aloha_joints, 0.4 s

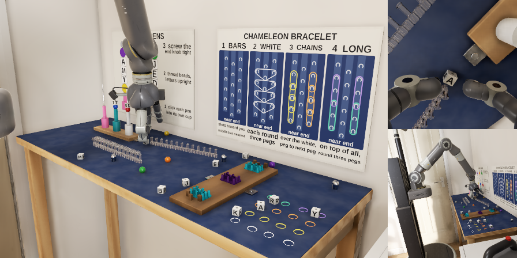R joints 20 46 28 105 -42 37 -16, 617 41 24, 8 6 -99, 82 56 10, 24, tips 0 -25 158, 30 124 157, 0 22 160, -30 125 157. Torso joints 762. Base. Camera -156 -706 336, 78 57 -26, 59 -81 0
[0.344, 0.801, 0.492, 1.838, -0.735, 0.639, -0.276, 0.16, 0.000, -0.025, 0.158, 0.030, 0.124, 0.157, 0.000, 0.022, 0.160, -0.030, 0.125, 0.157, 0.762, 0.000, 0.000, 0.000]

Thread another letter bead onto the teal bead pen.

[0.329, 0.828, 0.472, 1.834, -0.742, 0.608, -0.256, 0.09, 0.000, -0.020, 0.158, 0.030, 0.124, 0.157, 0.000, 0.017, 0.160, -0.030, 0.125, 0.157, 0.762, 0.000, 0.000, 0.000]
